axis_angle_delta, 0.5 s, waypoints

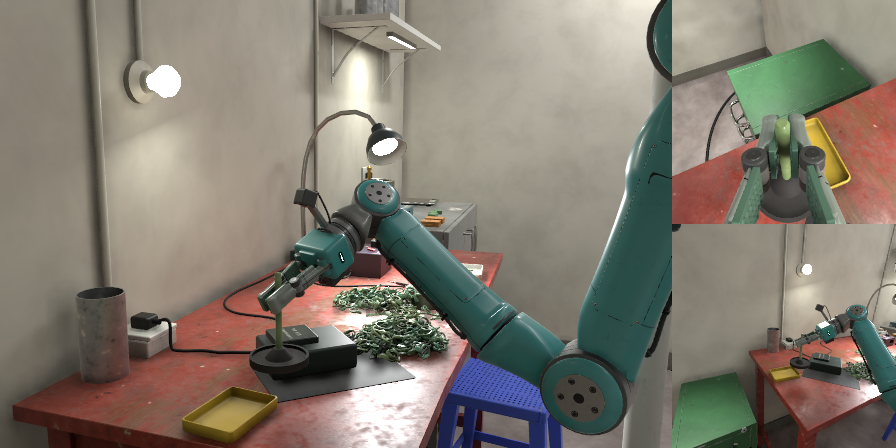R 817 62 173, 38 81 -46, 91 -42 1, 7. Camera 462 796 413, 33 -93 -16, -94 -34 0

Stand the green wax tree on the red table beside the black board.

position: -9.8 0.7 -3.0; rotation: 0.30 0.08 -0.95 2.0; gripper: 0.4
